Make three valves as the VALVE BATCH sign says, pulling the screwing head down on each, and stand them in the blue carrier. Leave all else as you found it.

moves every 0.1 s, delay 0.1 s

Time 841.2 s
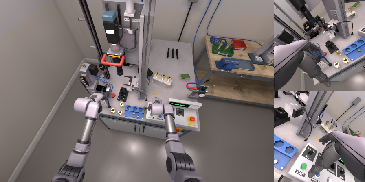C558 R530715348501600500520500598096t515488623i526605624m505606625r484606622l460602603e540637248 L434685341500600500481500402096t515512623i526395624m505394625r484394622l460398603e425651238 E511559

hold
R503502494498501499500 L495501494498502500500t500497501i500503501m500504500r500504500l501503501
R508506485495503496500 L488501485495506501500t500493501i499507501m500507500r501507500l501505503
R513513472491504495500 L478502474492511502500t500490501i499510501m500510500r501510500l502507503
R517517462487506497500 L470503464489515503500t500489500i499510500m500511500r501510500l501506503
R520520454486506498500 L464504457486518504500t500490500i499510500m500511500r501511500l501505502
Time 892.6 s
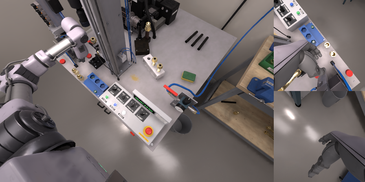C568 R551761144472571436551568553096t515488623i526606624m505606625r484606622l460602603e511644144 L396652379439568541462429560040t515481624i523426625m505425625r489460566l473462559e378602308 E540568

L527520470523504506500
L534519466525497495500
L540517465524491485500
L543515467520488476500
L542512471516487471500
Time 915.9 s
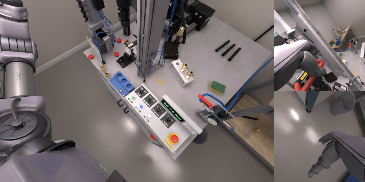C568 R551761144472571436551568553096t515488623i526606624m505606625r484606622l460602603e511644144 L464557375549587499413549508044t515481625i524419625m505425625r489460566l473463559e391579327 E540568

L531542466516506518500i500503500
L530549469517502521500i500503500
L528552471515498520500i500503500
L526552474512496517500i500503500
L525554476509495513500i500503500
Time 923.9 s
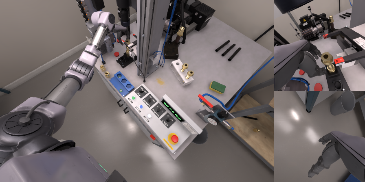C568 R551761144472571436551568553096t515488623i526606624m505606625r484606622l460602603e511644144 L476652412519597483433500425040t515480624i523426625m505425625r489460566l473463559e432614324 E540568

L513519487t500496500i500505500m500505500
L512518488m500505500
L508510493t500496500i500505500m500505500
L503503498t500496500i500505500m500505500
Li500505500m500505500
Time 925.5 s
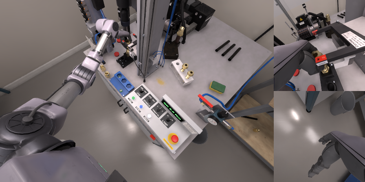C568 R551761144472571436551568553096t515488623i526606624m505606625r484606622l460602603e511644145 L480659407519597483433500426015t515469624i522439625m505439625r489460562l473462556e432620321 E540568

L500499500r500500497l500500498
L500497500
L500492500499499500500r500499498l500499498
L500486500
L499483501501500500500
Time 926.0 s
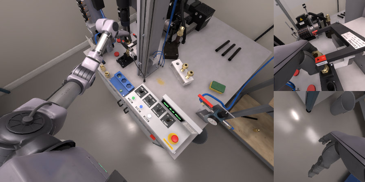C568 R551761144472571436551568553096t515488623i526606624m505606625r484606622l460602603e511644145 L481658407520596482433500426015t514469624i522439625m505439625r489460558l473462553e432620321 E540568

L496484501502500501500r500499499l500499499
L489489498505498501500
L483494495508496501500
L479496490511494503500r500499499l500499499
L481498487511491503500
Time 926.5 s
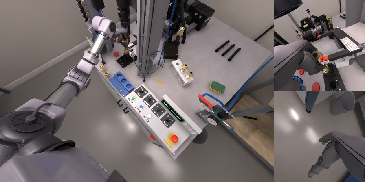C568 R551761144472571436551568553096t515488623i526606624m505606625r484606622l460602603e511644144 L476653406519598491436505424015t514469624i522439625m505439625r488458557l472461552e424622318 E540568

L484499485508487501500
L487500484504484497500
L490499484501483493500
L492498483499482491500
L493498481497483490500
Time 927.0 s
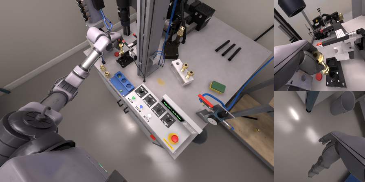C568 R551761144472571436551568553096t515488623i526606624m505606625r484606622l460602603e511644145 L468653399520598507457515411015t514469624i522439625m505439625r488457556l472460551e407629306 E540568

L495498477496485489500
L498498470495489489500
L502499461495494491500
L508500453497502495500
L513501446499510499500
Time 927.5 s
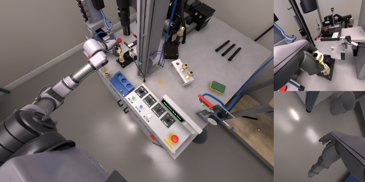C568 R551761144471571436551568553096t515488623i526606624m505606625r484606622l460602603e511644145 L467652383536593507482514403015t514469624i522439625m505439625r488457556l472460551e391628295 E540568

L516502442501516501500
L517504442502519502500
L517505445502521502500
L516507450503520502500
L513509460503516501500
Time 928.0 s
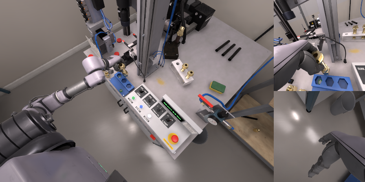C568 R551761144472571436551568553096t515488623i526606624m505606625r484606622l460602603e511644145 L475655353536593499456516411015t514469624i522439625m505439625r488457556l472460551e383629282 E540568

L511511469502513500500
L507514482501509500500
L503515493501504500500
L501510498
hold
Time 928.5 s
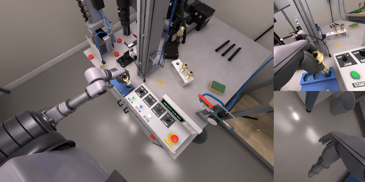C568 R551761144472571436551568553096t515488623i526606624m505606625r484606622l460602603e511644145 L479662338534594496440519422015t514470624i522439625m505439625r488457556l472460551e387637269 E540568

hold
hold
L500498501
L500499501
L500501501
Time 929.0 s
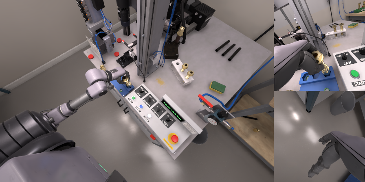C568 R551761144472571436551568553096t515488623i526606624m505606625r484606622l460602603e511644145 L479663338534594496440519422015t514470624i522439625m505439625r488457556l472460551e388637268 E540568

L500503501
L500503500
L498501499
L496499498t507463482
L495498497
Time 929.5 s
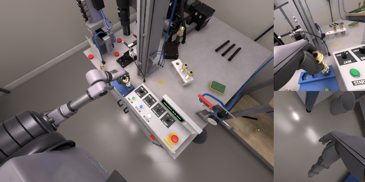C568 R551761144472571436551568553096t515488623i526606624m505606625r484606622l460602603e511644145 L479665338534594496440519422015t514470624i522439625m505439625r488457556l472460551e388638267 E540568

L497498498499500501500
L501499501497500503500
L504499503496500505500
L504499504495500506500
L504499504495500506500
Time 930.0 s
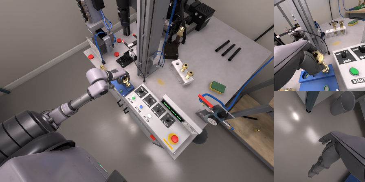C568 R551761144472571436551568553096t515488623i526606624m505606625r484606622l460602603e511644144 L479665338530595493439513422015t515469624i522439625m505439625r488457556l472460551e389638268 E540568

L504499504496500505500
L504499504496500505500
L504500504496500504500
L504500504496500504500
L504501503
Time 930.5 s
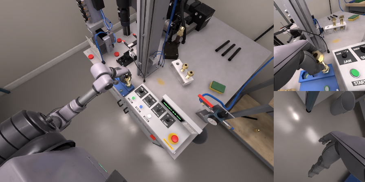C568 R551761144472571436551568553096t515488623i526606624m505606625r484606622l460602603e511644144 L481665340522596486438503421015t515469624i522439625m505439625r488457556l472460551e399643272 E540568

L503502502t505464483i498521491m500519490
L501503501
L500503501
L500504501
L499504500
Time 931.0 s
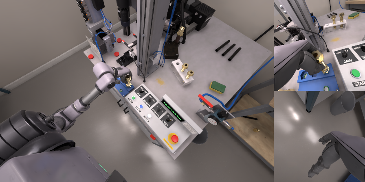C568 R551761144472571436551568553096t515488623i526606624m505606625r484606622l460602603e511644145 L482668340521597484438500421015t515469624i522439625m505439625r488457556l472460551e403644272 E540568

L499504500501500499500
L500503501
L500502500
hold
hold
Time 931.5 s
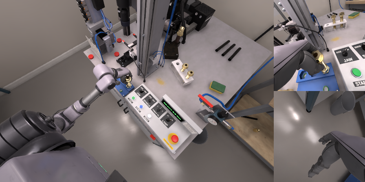C568 R551761144472571436551568553096t515488623i526606624m505606625r484606622l460602603e511644145 L482670340521597485438502421015t515469624i522439625m505439625r488457556l472460551e403645270 E540568

hold
Lt503473490i499515495m500513494
L500499500t501492498i500504499m500504499
Lt500501500i500499500m500499500
hold
Li500499500
Lt500500499m500499500
Lt500502500i500497500m500497500
L499498501t500506499i501492499m500493499r500501503l500501503
L493491506t500509500i501490499m500490499r500502506l500501504
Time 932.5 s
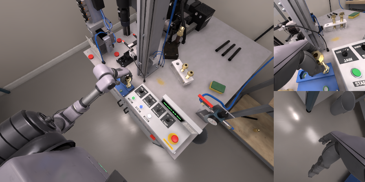C568 R551761144472571436551568553096t515488623i526606624m505606625r484606622l460602603e511644144 L482669340521597485438502421021t515473624i522437626m505436626r488457556l472460551e403645270 E540568

L486483511t500510500i501489500m500489500r500503507l500501504
L482481516502499501500t500509501i501490501m500489501r500501506l500501505
L481486519505498503500t500508500i501491500m500491500r500500504
L480497526511497506500t500505500m500494500l500501504
L478507532516495510500
